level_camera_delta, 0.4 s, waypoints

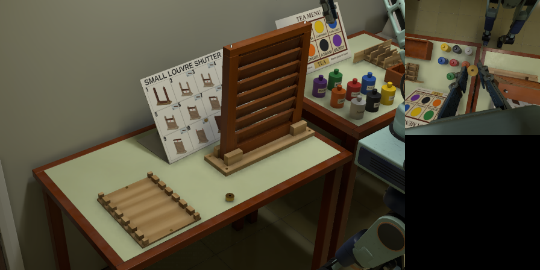R 431 721 1832, 35 92 -18, -48 1 -88, 27. Base. Camera 1169, 0 55 84, 100 -1 0

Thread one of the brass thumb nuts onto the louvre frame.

R478465474498449494494 B500500500
